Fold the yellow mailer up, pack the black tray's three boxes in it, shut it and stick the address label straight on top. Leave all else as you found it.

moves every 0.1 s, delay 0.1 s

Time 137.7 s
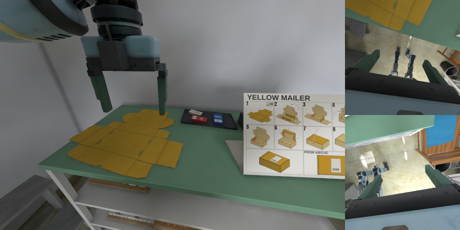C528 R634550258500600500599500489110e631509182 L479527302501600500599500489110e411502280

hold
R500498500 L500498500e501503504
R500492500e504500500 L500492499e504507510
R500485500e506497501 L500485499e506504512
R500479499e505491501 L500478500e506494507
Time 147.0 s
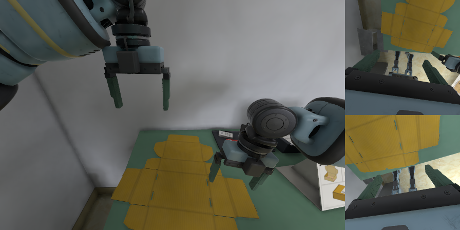C528 R540585298488599496599511489110e616536267 L480530313501600500599499489110e415511290

R492502498502500493500e485481507
R494502498502500494500e488484505
R496500499502500495500e491486503
R498501499501500496500e492491503
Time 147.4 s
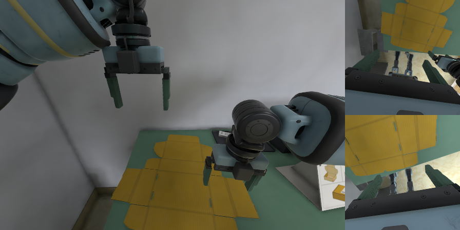C528 R537586297498600499599502489110e610529270 L480530313501600500599499489110e415511290

R499500500
hold
hold
R493514513500500500496 L501519493500490500460e489496494
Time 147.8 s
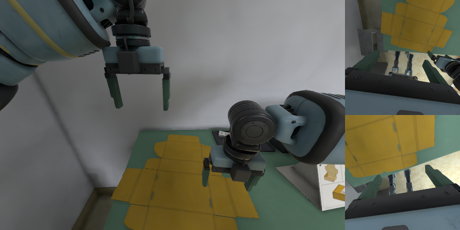C528 R537586297500600500599500489110e609528270 L480530313501600500599499489110e415511290

R486529527500500500493 L502539485500480500460e480493489
R483536533 L501548483500475500460e481499493
R483534533501500500497 L502547483500475500460e485505498
R483535532 L503548482500475499460e489509501
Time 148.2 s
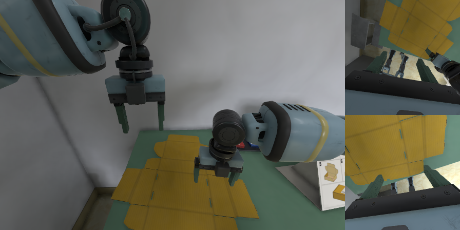C528 R530599309500600500599500489100e601535278 L481549306500600501597500522062e408511288

R484535532501501500496 L503547482500476499460e492510502
R483534533 L502546482500476500460e496509503
R484535531 L503546482500475500467e498509504
R490538519 L503546483500475499500e499510505
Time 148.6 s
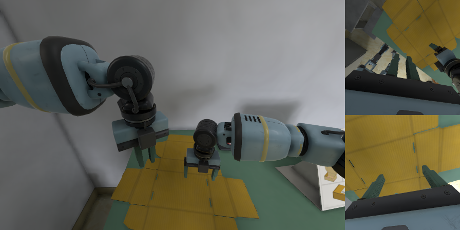C528 R523614323500600500599500488096e589544285 L482569298500600501583500556004e406514289

R497541507 L503546482499476499500e502510506
R500537502 L503546482499476500500e505509507
R501532500 L503547482500476500500e509510508
R501523500 L503546482500476500500
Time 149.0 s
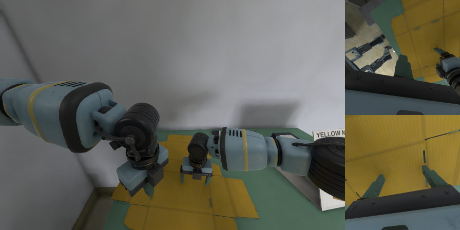C528 R522630325500600500599500488096e586553286 L484590291500600500557500582000e408519292

R500516499 L502546482500475500500
R500509500 L502546483500475500500
R500509500 L503547484500476500500e516518512
L503546488500481499500e517520511
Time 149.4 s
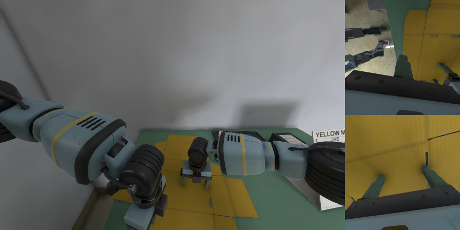C528 R522632325499600500599501488096e586554287 L485610283500600500524500597000e415526297

Re499503500 L501544491500486500500e515523510
L500540496e511523509
L500536500500498500500e509523507
L500528501e506519505
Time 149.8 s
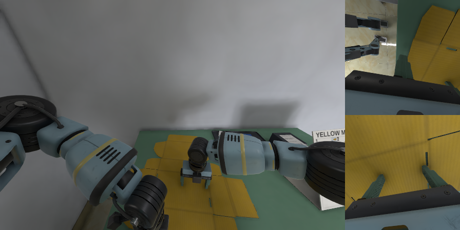C528 R522632325499600500599501488096e585554287 L485628281499600500511500599000e421536301

L500518501e503512503
L500509501
hold
hold
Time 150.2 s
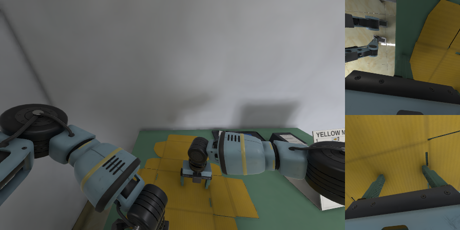C528 R522632325499600500599501488096e586554287 L485632281500600500511500599000e421540302

R500513500 L499500504500500500500
R500516500 L498499508500501500500
L499499511
L500500511
L501500508
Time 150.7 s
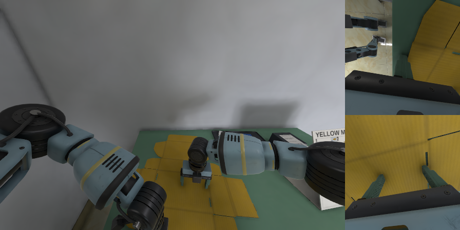C527 R522632325499600501599501488096e585554287 L485632284500600500512500599000e420539302

hold
hold
L500499506505500499500
L500497506509500499500
